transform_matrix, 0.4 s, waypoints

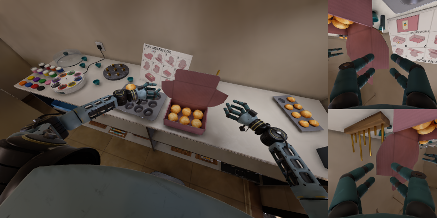R 584 -220 202, 73 66 -18, -67 74 0, 35, tips 18 -26 131, 19 26 131, -19 25 131, -19 -25 131. L 578 223 196, 73 -64 -23, 66 75 0, 34, tips 19 25 131, 19 -25 131, -19 -25 131, -19 25 131. Base. Head 18 55. Camera 122 22 693, 54 18 -82, 31 -95 0
right matrix: -0.135 -0.675 0.725 0.584 -0.121 0.738 0.664 -0.220 -0.983 0.002 -0.181 0.202; gripper: 0.035; thumb: 0.018 -0.026 0.131; index: 0.019 0.026 0.131; middle: -0.019 0.025 0.131; ring: -0.019 -0.025 0.131
left matrix: -0.169 0.658 0.734 0.578 0.150 0.753 -0.641 0.223 -0.974 0.001 -0.226 0.196; gripper: 0.034; thumb: 0.019 0.025 0.131; index: 0.019 -0.025 0.131; middle: -0.019 -0.025 0.131; ring: -0.019 0.025 0.131
base: 0.000 0.000 0.000
head: 0.315 0.959

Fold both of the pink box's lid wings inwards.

right matrix: -0.170 -0.663 0.729 0.624 -0.151 0.748 0.646 -0.192 -0.974 0.000 -0.227 0.194; thumb: 0.018 -0.026 0.132; index: 0.019 0.025 0.132; ring: -0.019 -0.026 0.131
left matrix: -0.164 0.679 0.716 0.627 0.152 0.734 -0.661 0.197 -0.975 0.000 -0.224 0.196
